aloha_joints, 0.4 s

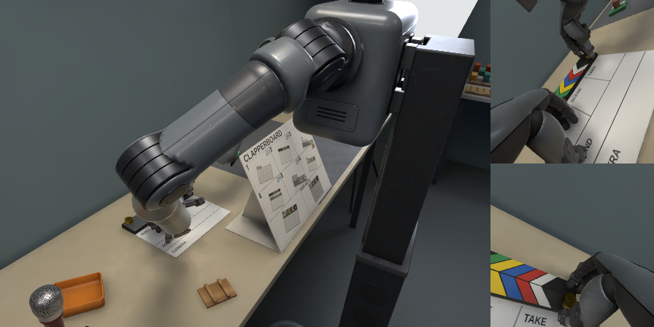R joints 66 21 -117 81 30 -63 134, 536 -27 39, -1 0 -100, 93 -37 -1, 34, tips 17 21 124, 26 71 125, 6 73 125, -13 41 61. L joints 33 58 -91 93 -12 -19 84, 458 170 20, 0 0 -100, -85 53 0, 36, tips 17 -21 124, 26 -74 125, 6 -73 124, -13 -40 66. Torso joints 854. Base. Camera -114 779 711, 41 -77 -49, -87 -49 4
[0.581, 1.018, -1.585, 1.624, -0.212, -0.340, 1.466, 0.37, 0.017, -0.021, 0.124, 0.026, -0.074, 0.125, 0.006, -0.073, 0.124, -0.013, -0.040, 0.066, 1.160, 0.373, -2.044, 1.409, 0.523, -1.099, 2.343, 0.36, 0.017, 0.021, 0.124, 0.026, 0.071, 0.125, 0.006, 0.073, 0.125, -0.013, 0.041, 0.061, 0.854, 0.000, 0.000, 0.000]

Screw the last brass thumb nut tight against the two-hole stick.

[0.571, 1.003, -1.585, 1.599, -0.217, -0.335, 1.465, 0.22, 0.018, -0.025, 0.124, 0.026, -0.070, 0.124, 0.006, -0.073, 0.124, -0.013, -0.040, 0.066, 1.196, 0.555, -2.160, 1.366, -0.063, -0.390, 2.049, 0.35, 0.017, 0.022, 0.124, 0.026, 0.072, 0.125, 0.006, 0.073, 0.124, -0.013, 0.040, 0.066, 0.854, 0.000, 0.000, 0.000]
